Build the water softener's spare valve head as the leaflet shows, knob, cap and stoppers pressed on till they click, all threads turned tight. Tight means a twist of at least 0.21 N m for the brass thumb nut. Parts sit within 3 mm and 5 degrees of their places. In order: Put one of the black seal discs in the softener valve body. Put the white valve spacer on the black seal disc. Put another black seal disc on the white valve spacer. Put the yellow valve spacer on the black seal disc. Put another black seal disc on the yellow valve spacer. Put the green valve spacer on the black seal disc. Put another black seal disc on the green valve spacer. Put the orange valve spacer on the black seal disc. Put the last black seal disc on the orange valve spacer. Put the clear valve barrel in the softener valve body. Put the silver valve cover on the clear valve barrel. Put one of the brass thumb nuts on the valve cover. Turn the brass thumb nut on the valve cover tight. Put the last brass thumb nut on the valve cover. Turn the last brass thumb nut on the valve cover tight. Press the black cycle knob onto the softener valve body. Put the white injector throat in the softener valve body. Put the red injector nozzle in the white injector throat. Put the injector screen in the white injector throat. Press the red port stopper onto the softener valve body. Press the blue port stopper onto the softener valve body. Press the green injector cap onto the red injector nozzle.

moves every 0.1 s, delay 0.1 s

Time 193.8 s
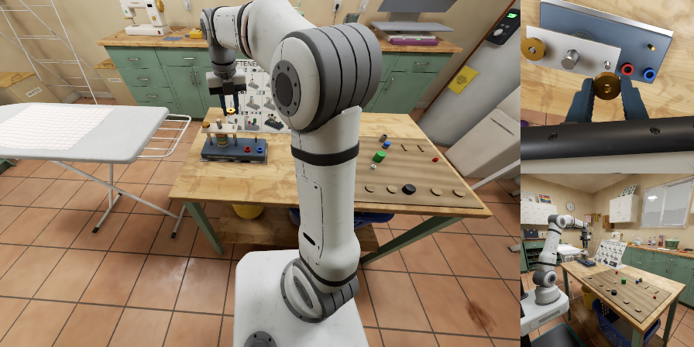C551 R473585385500600500597500526029e516523303

R501510500
R501520500
R500523501
R500521501
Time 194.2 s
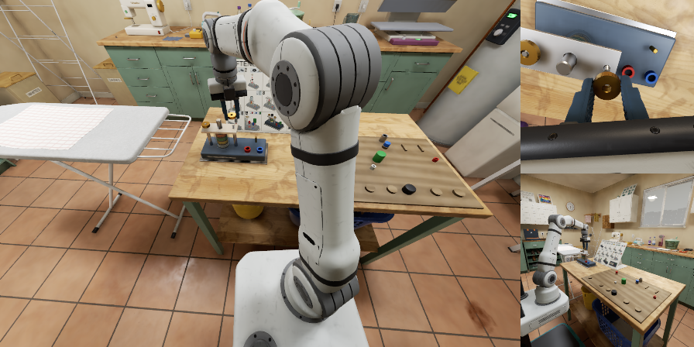C551 R473591385500600500597500526029e516523303

R500516500
R500511500
R500509499
R500509500
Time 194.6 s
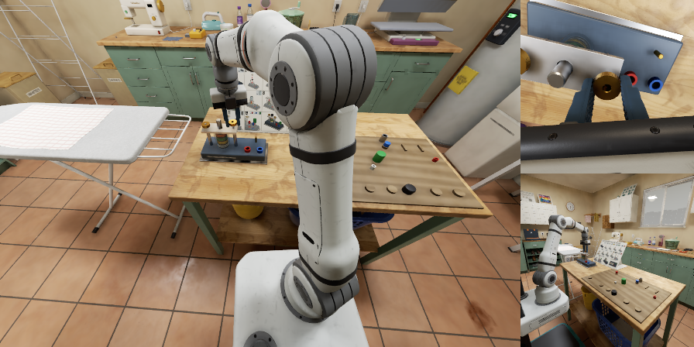C551 R473597385500600500597500526029e515523304

R500506500
hold
hold
R500502500500523500500
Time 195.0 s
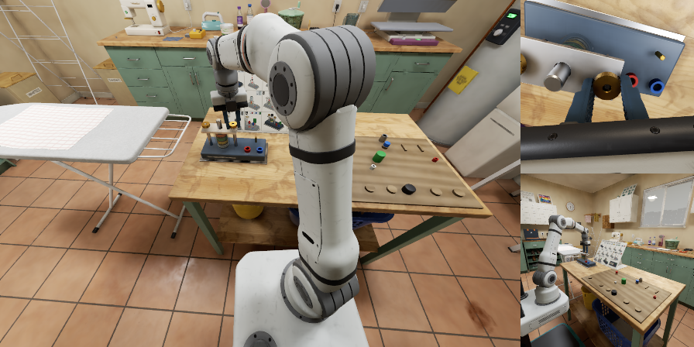C551 R473599386500600500597500526029e515524305

R500502500500546500500
R500502500500555501500
R500502500500556501500
R501502500500557501500
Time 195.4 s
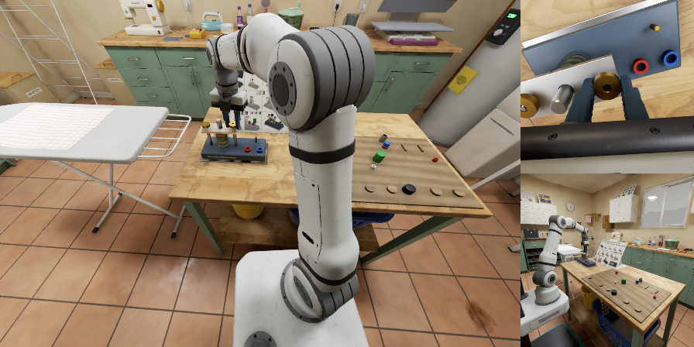C551 R473599385500600500596500473029e515524305

R501502500500557500500
R502502500500557500500
R502502499500556501500
R502502499500556501500
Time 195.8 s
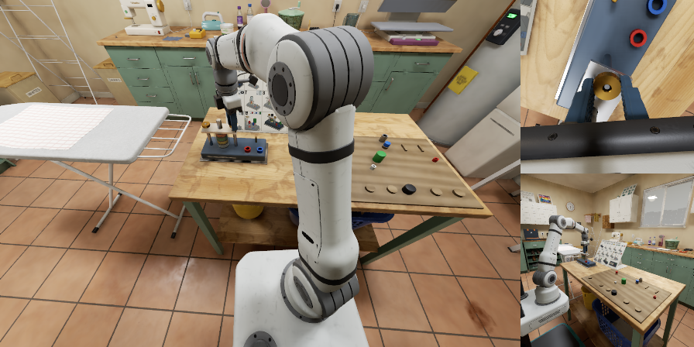C551 R473599386500600500535500406029e515524305

R502502499500557500500
R502502498500557500500
R502502498500557500500
R502502497499557500500
